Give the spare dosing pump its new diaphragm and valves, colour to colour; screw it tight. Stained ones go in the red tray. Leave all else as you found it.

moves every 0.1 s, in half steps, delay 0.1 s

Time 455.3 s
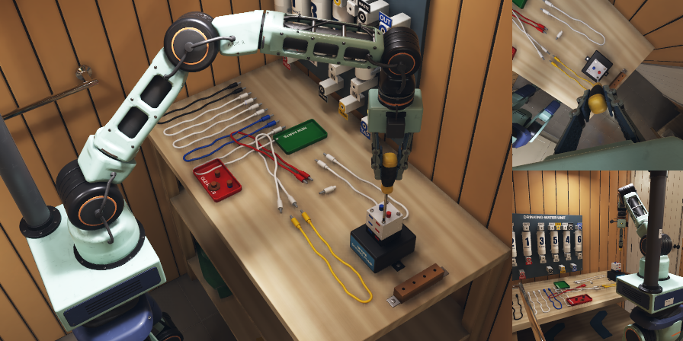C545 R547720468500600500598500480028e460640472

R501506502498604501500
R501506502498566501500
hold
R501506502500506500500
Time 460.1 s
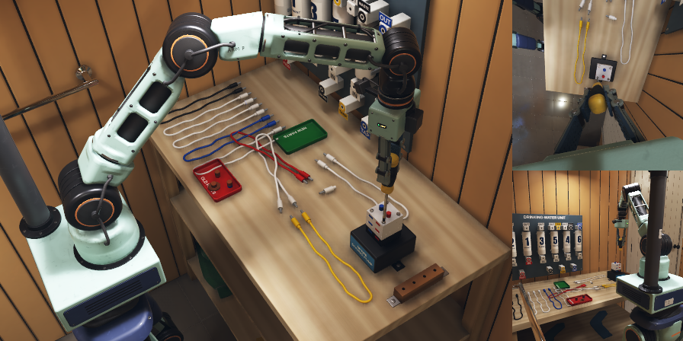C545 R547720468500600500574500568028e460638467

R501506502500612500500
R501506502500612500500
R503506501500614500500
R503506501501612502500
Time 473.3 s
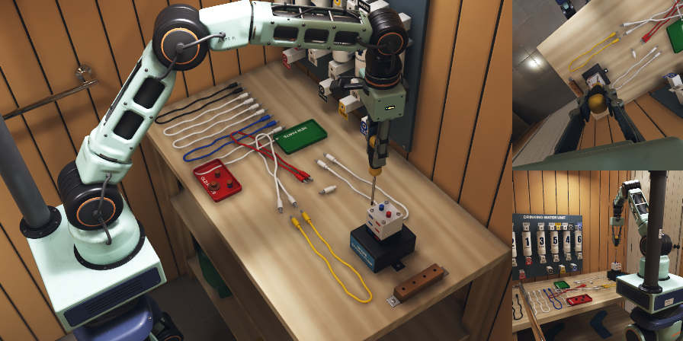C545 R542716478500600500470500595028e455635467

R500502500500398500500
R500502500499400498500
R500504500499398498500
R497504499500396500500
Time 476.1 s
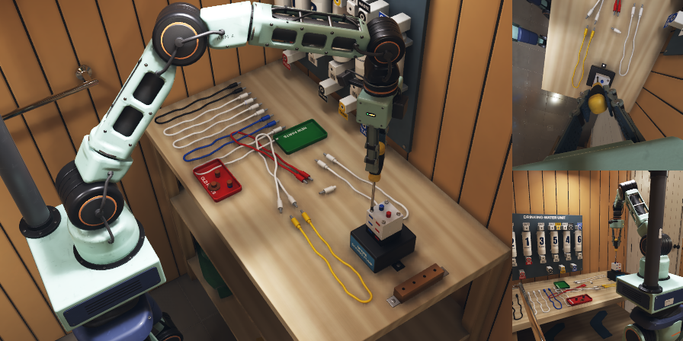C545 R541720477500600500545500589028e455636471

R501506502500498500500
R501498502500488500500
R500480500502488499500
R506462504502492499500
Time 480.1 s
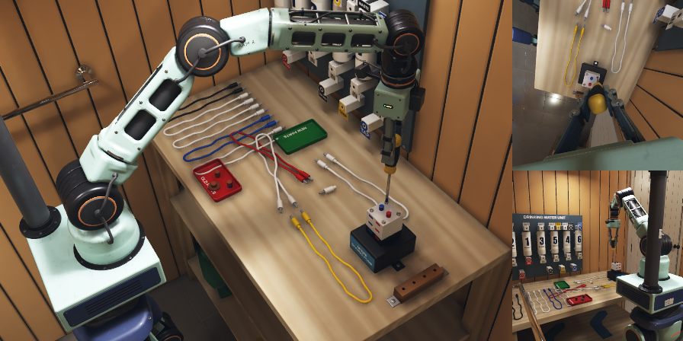C545 R550721483501600500547500588028e463644474

R501508502501510502500
R501508502501538502500
R500508500501568502500
R499508503500582500500
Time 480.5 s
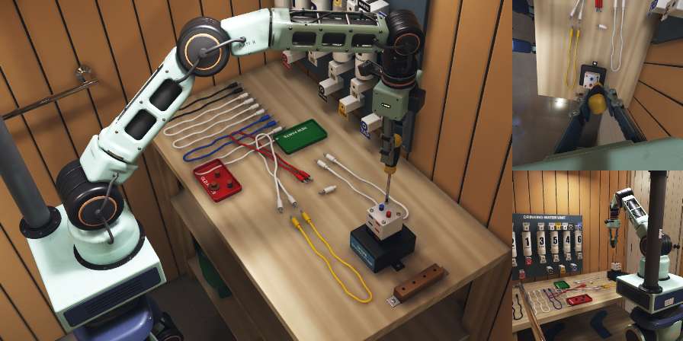C545 R550721483500600500567500575028e463645475

R499508503500586500500
R501508502501586502500
R501508502501582502500
R501508502500556500500
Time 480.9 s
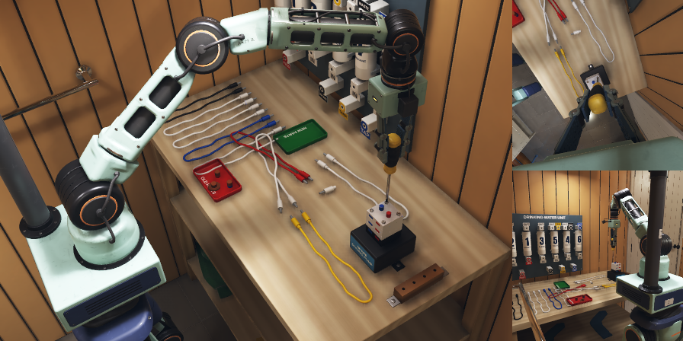C545 R550721483500600500597500526028e463646478

hold
R500508500
hold
R500508500501506502500
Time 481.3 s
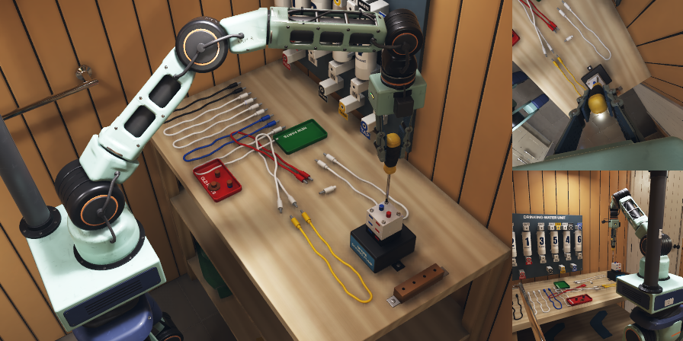C545 R550721483500600500598500518028e462646478

R500504500501496502500
R500498500500488500500
R500480500500488500500
R498462496500492500500
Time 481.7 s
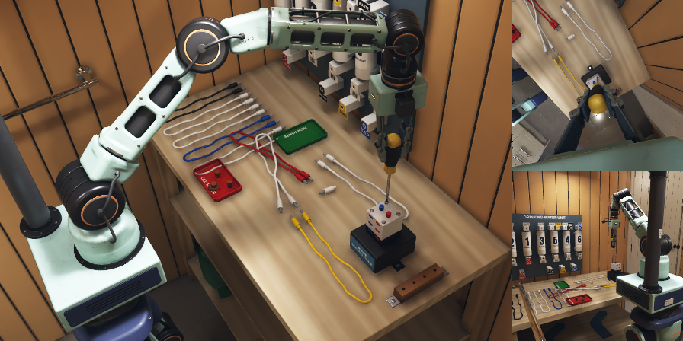C545 R550719483500600500597500525028e462645477

R492470473500484500500
R487488447500470500500
R484498433503464501500
R485500437500458500500
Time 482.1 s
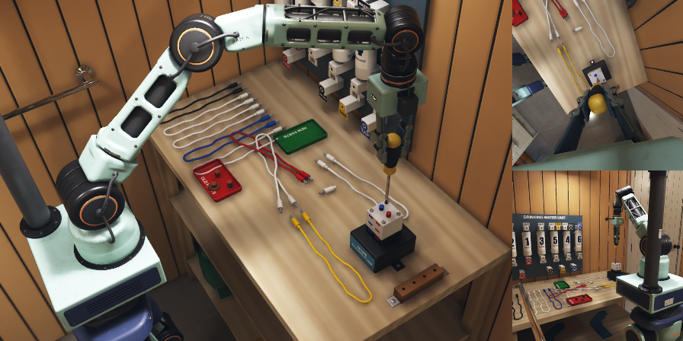C545 R548715473500600500590500543028e460641472

R490502463500434500500e493486484
R497502488498408501500
R501504502498396501500
R501504502500392500500
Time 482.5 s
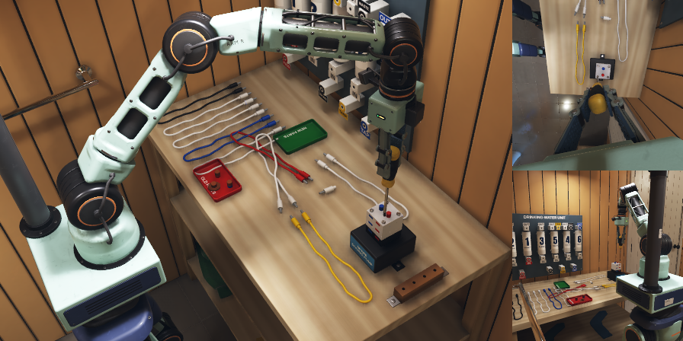C545 R547716469500600500557500582028e459639470

R499502498502394499500
R498502501502392499500
R499502503502392499500
R500502500499394498500
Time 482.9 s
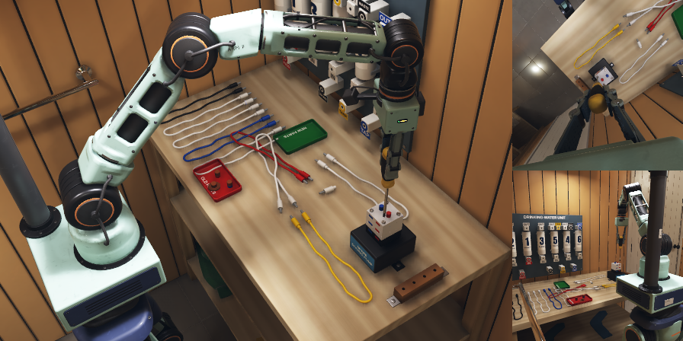C545 R547717469500600500469500595028e460637464

R499502498499394498500
R500504500500392500500
R500504500500390500500
R500504500500392500500
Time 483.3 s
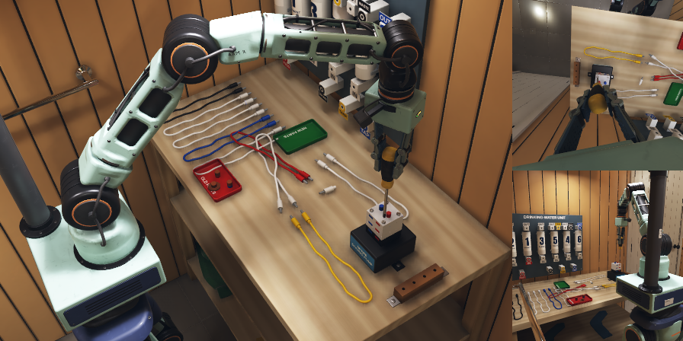C545 R547717469500600500409500542028e460636459

R499502498500394500500
R500502500500394500500
R500502500502392499500
R500504500502400499500
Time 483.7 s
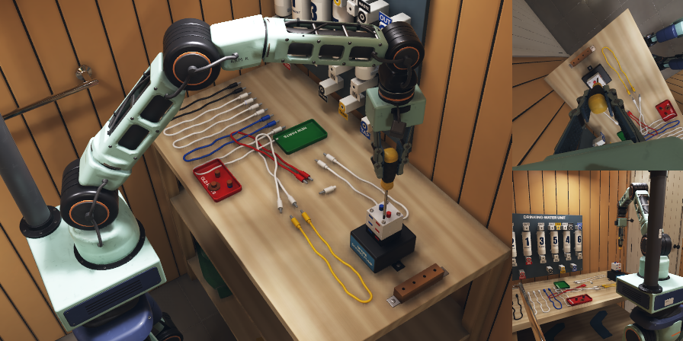C545 R547718469500600500407500463028e460636455

R499514498500438500500
R498524501500486500500
R501518502500540500500e500502515
R500508500500582500500
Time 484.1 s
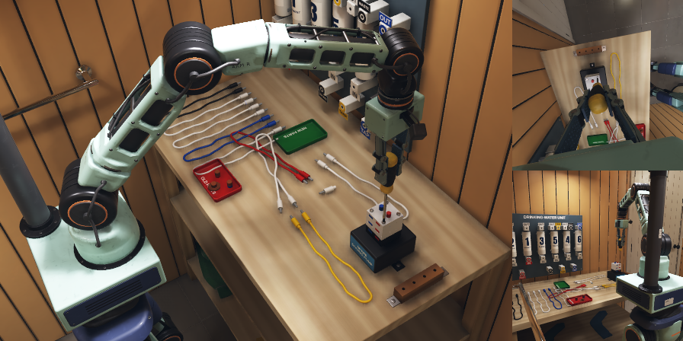C545 R547721468500600500413500450028e461636455

R501508502500602500500
R501508502500606500500
R501508502500606500500
R501508502501604502500
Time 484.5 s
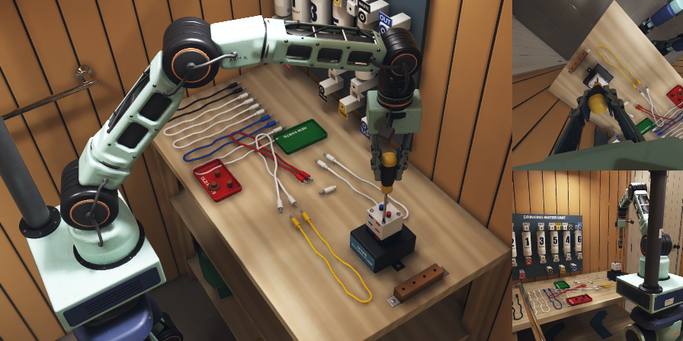C545 R547721468500600500401500514028e460636458

R501508502501606502500
R501508502500606500500
R501508502500604500500
R501508502500606500500
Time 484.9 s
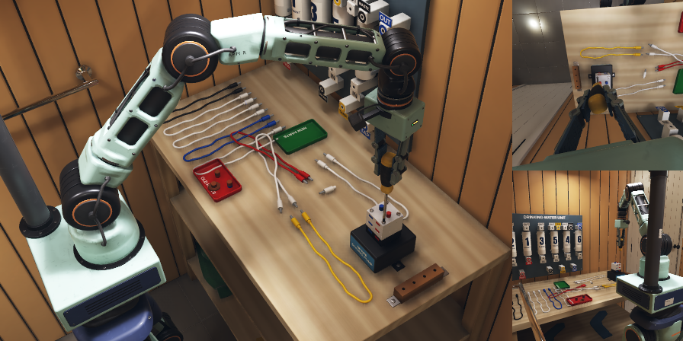C545 R547721468500600500447500585028e460637463

R503508501501606502500
R500508500501604502500
R500508500500606500500e499508529
R501508502500600500500
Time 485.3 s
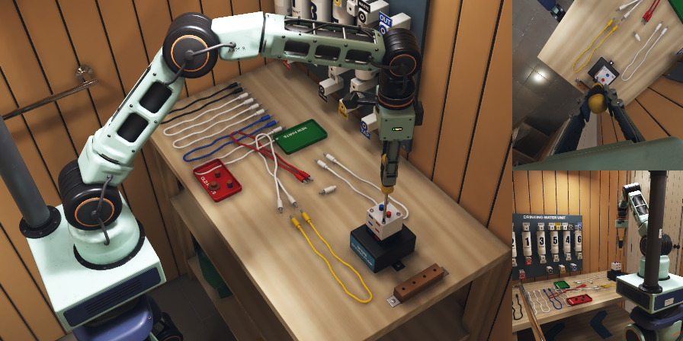C545 R547721468500600501521499598028e459638467

R501508502498564501500
R501508502500526500500
hold
hold
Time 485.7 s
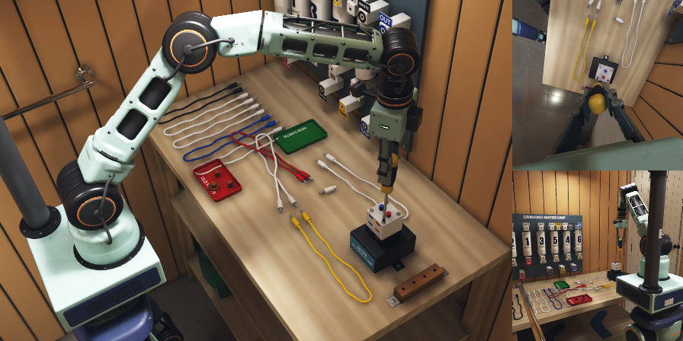C545 R547721468501600500546500589028e459639469

R502508499501548502500
R502508499501588502500
R501508502500602500500
R501508502498600501500
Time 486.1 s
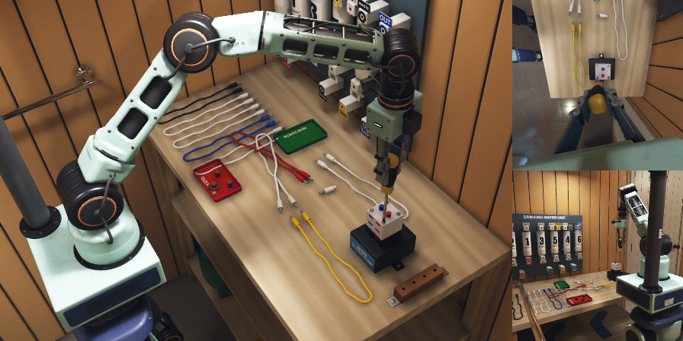C545 R547721468500600500582500557028e459640472

R501508502500566500500
hold
hold
hold
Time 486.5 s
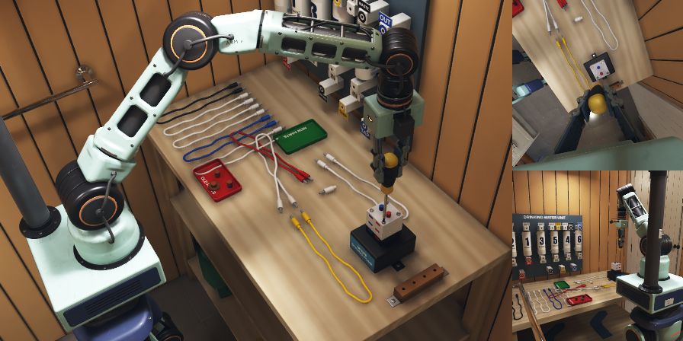C545 R547721468501600500594499534028e459640473

R502504499501496502500
R500500500501486502500
R500488500500488500500
R502478495
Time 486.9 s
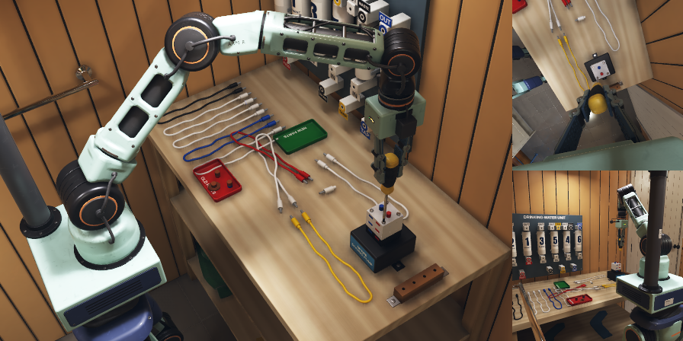C545 R547720468500600500592500540028e460640473

R512480462500496500500
R524498426500490500500
R532522405500488500500
R532544405499488498500
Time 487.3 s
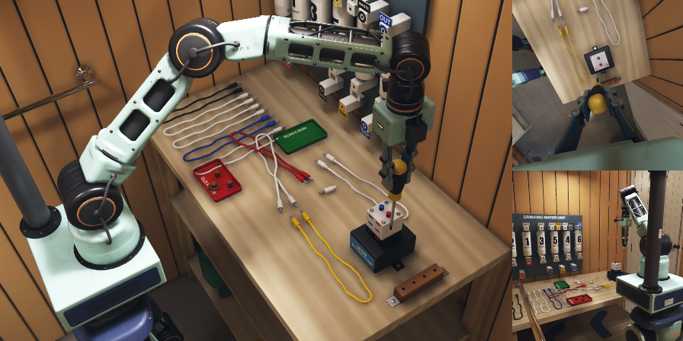C545 R551719455500600500589500546028e464643466

R527572423499490498500
R519586448499492498500
R510584474
R502570490e515520509
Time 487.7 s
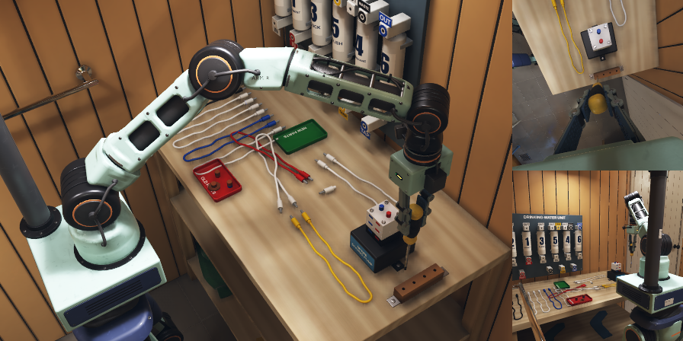C545 R556736443500600500586500551028e471649461

R499540498
hold
hold
R500498500
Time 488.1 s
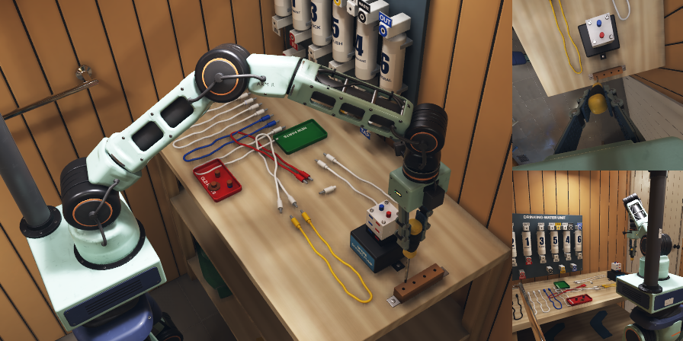C545 R556742442501600500586500551028e472650462

hold
R500508500
R497524499
R497532499
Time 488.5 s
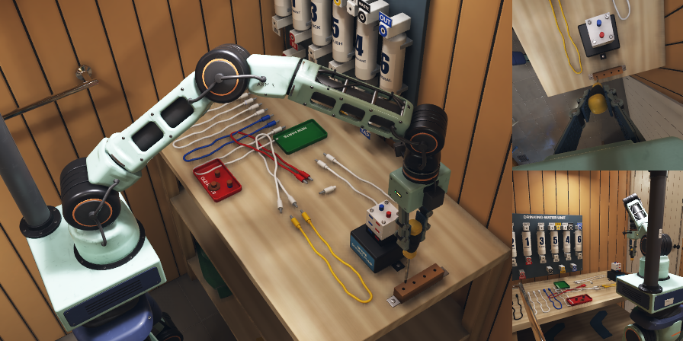C545 R556743442501600500586500551028e472651462

R499526498
R500516500
R500516500
R500514500
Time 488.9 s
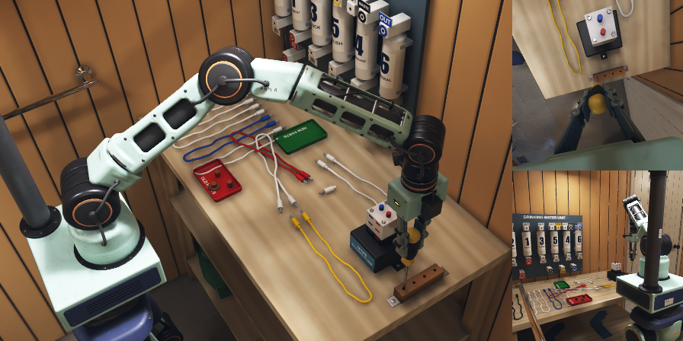C545 R556749442501600499586500551028e474653463

hold
hold
hold
R500508500
R500518500
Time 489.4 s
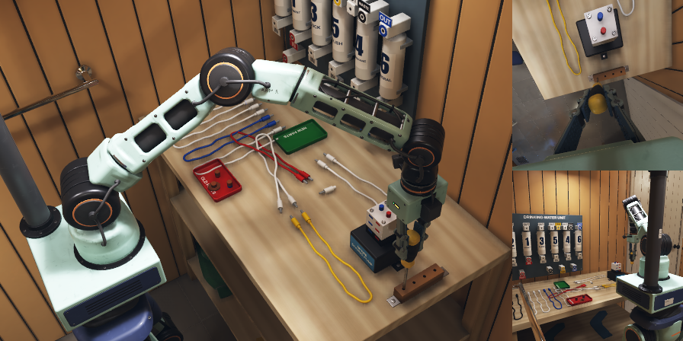C545 R556750442501600500586500551028e474653463

R500514500
hold
hold
R500508500500476500500
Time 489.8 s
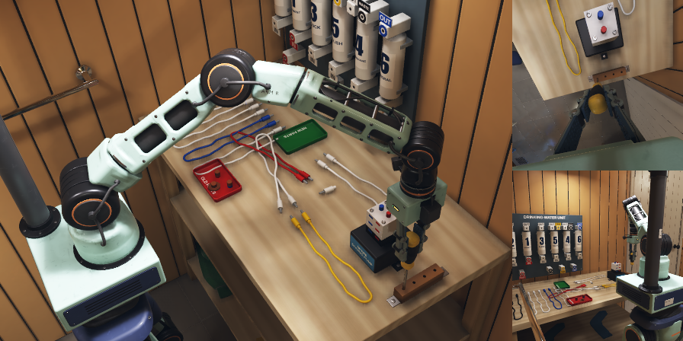C545 R555751442501600500586500551028e474653463

R500508500500454500500
R500508500500446500500
R500508500500450500500
R500508500500466500500
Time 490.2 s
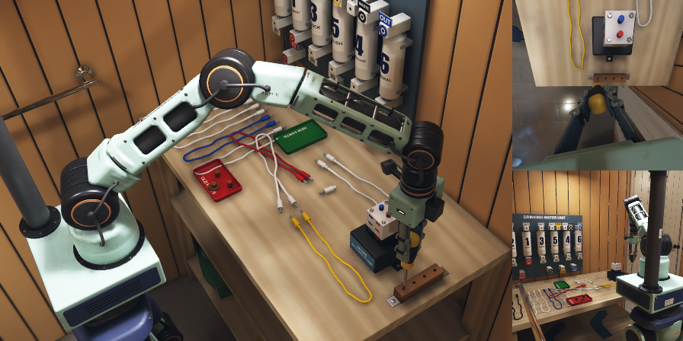C545 R555751442501600500563500578028e474652460

hold
hold
R501508502500522500500
R501508502500546500500
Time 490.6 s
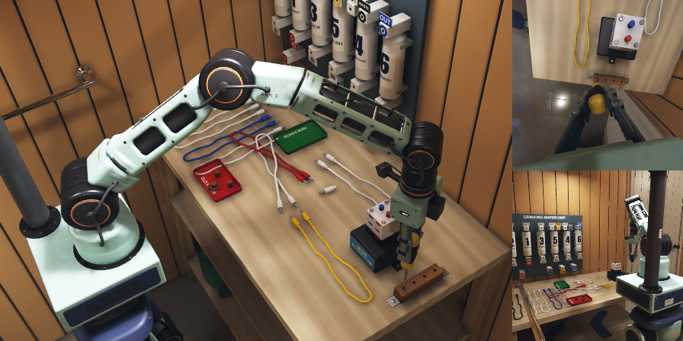C545 R555751442501600500563500577028e474652460

R501508502500554500500
R501508502500550500500
R500508500500532500500
R500508500500512500500
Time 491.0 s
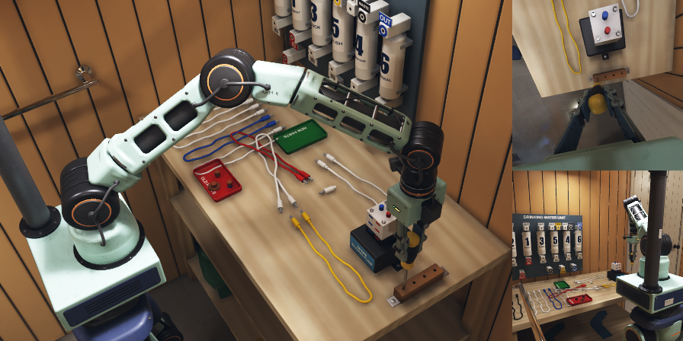C545 R555751442501600500585499553028e474653462

hold
hold
R503502501
R503496503
R503494501
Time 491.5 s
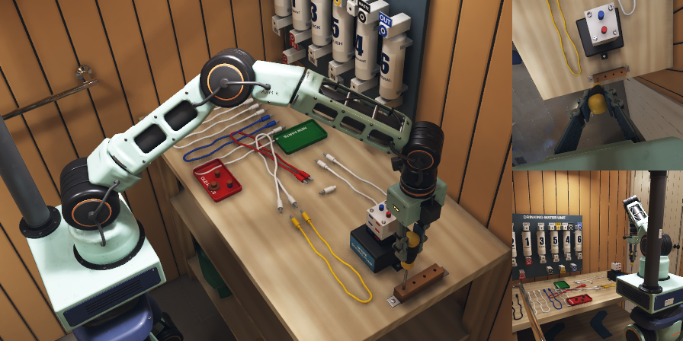C545 R556751442501600500586500552028e474653462

R501496502
R501504502
R501512502
hold
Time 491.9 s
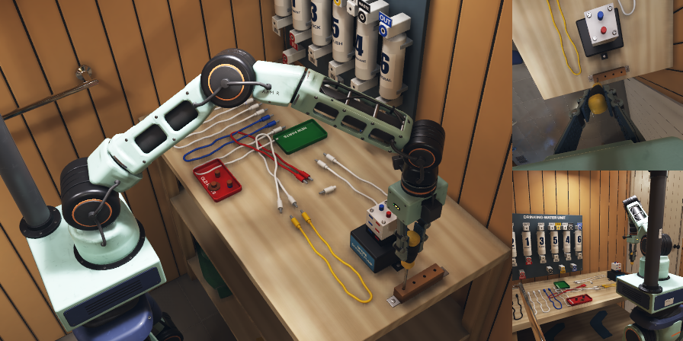C545 R556751442500600499586500552028e474654462

hold
R499502498
R497496497
hold
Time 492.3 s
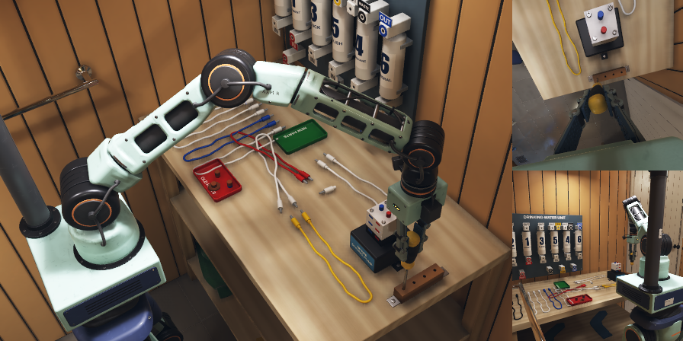C545 R556751442501600499585500552028e474653462

hold
R500504500
R500510500
R500510500
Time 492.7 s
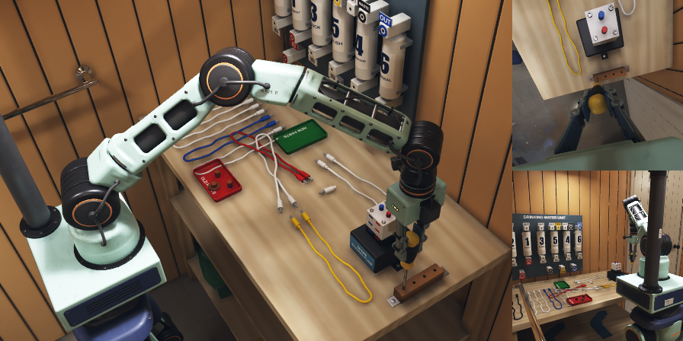C545 R555751442501600500585499552028e474653462

hold
hold
R502502499
R504496498
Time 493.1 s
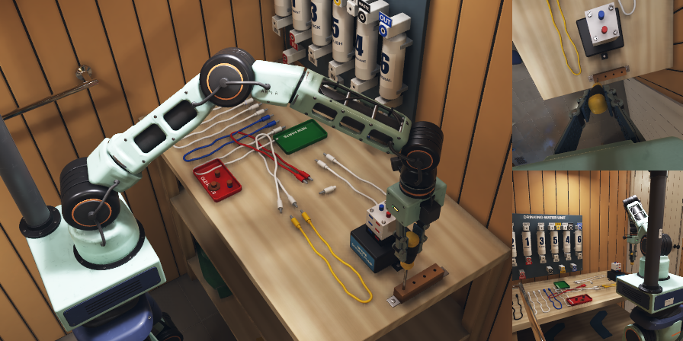C545 R555751442501600500586499552028e474653462

hold
hold
R500504500
R502510499
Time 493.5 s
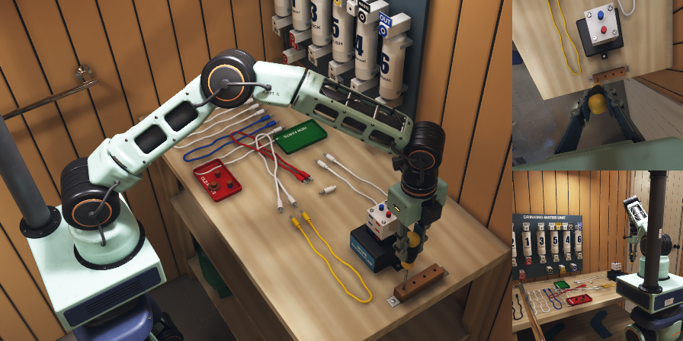C545 R556751442500600500586500552028e474653462

R502510499
hold
hold
R499502503
R497496503
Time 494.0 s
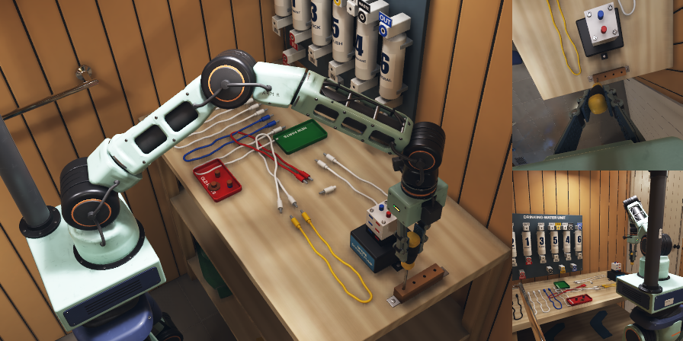C545 R556751442501600500586500552028e474653462

R497494503
R499496503
R501506502
R501512502
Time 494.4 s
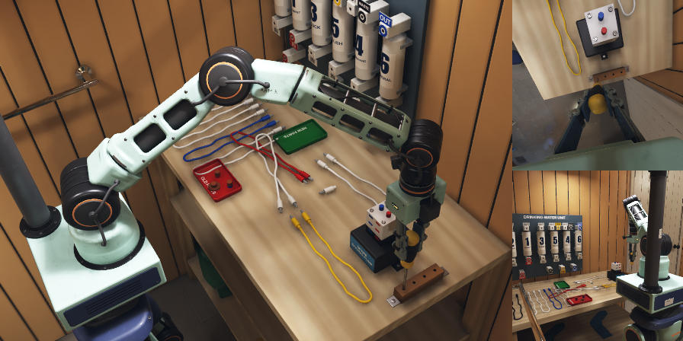C545 R555751442501600499586500552028e474653463

R500510500
hold
hold
R500508500501476502500
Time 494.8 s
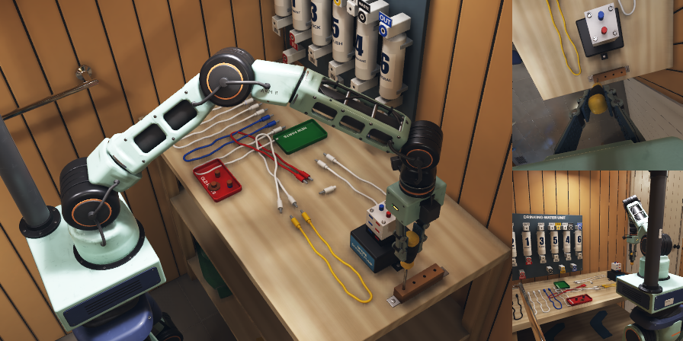C545 R555751442501600499586499552028e474653462

R500508500501448502500
R500508500502426499500e501496487
R499508498502414499500
R500508500500422500500
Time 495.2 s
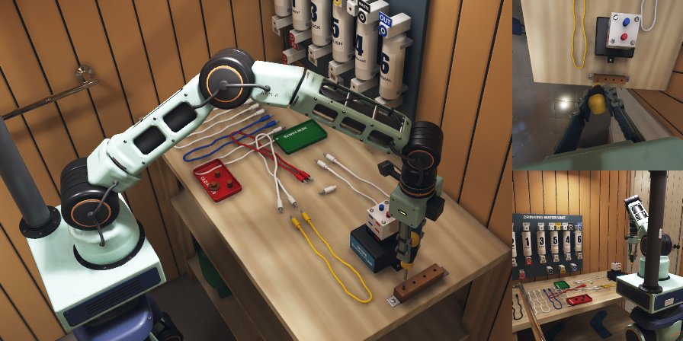C545 R555752442501600500557499582028e474652461

R502500499500438500500
R499498498502466499500
R499498498502488499500
hold
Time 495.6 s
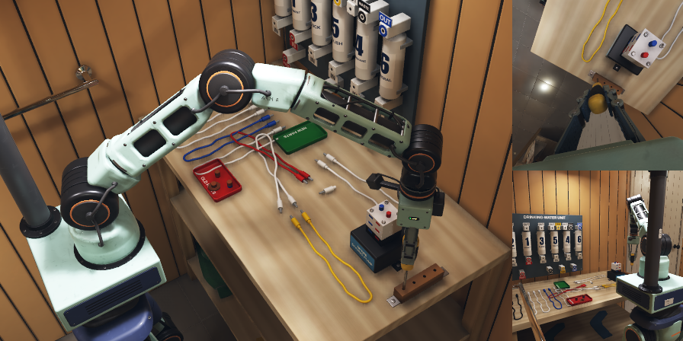C545 R555752442501600501522499597028e474651457

hold
R500504500500478500500
R500506500500450500500
R500508500500430500500
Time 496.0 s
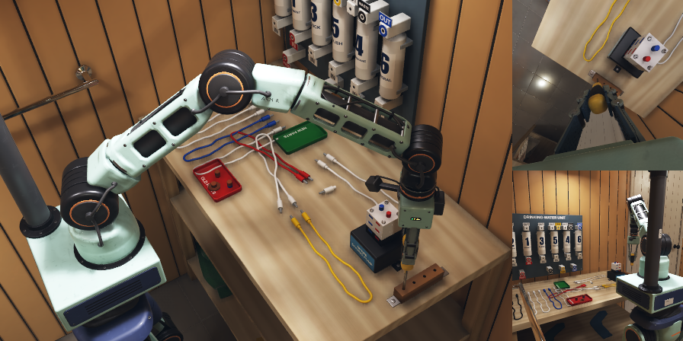C545 R555753442501600500504500600028e474651456

R500510500500420500500
R500510500500426500500
R502508499502442499500
R500504500502466499500
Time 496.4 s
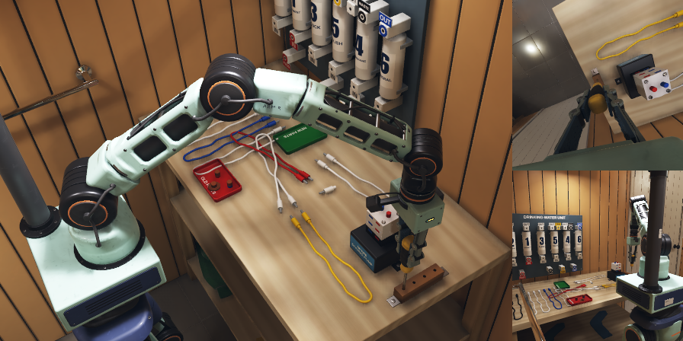C545 R555755442500600501453499588028e474651452

R500504500
hold
hold
R500504500500500500534
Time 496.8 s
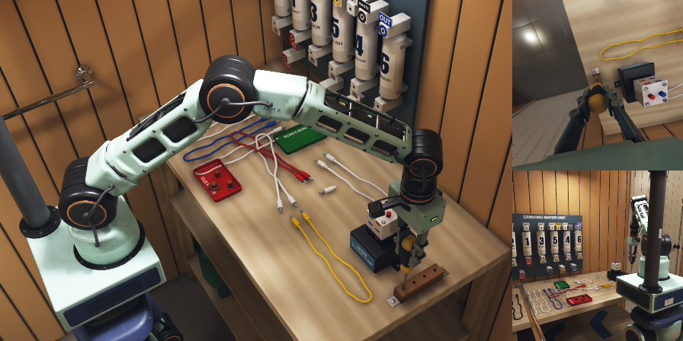C545 R555755442500600501448499585028e474651451

hold
R500504500500502500500
hold
hold
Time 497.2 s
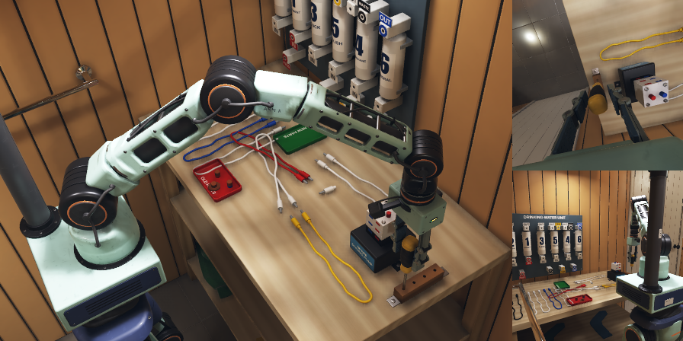C545 R555755442500600501448499586060e474651451

hold
hold
hold
R501498502494476507500
R501496502490450513500
